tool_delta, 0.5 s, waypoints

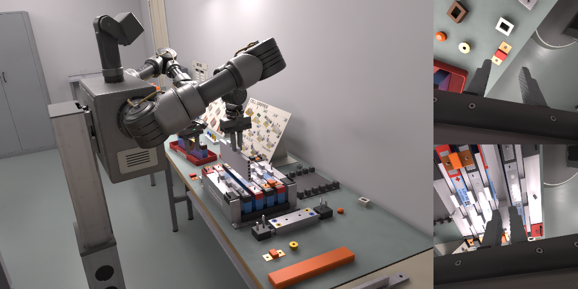R 42 483 1212, 0 100 0, -93 0 -38, 13. L -156 585 1474, 0 100 -1, -74 0 -67, 44. Base. Camera 726, -3 36 93, 100 8 0

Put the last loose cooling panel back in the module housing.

R500499531500500501487 L469494550500500540500 B500500500
